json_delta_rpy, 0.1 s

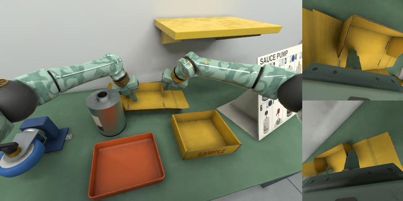R 700 -119 50, 51 27 -82, -11 -92 -37, 0. L 663 42 15, 12 -33 -94, -2 -95 33, 0. Base. Camera 196 -7 412, 75 -5 -66, -7 -100 0

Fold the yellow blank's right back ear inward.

{"right": {"position": {"x": 1.1, "y": 11.2, "z": -1.9}, "rotation": {"roll": 2.1, "pitch": -0.1, "yaw": 1.3}}}
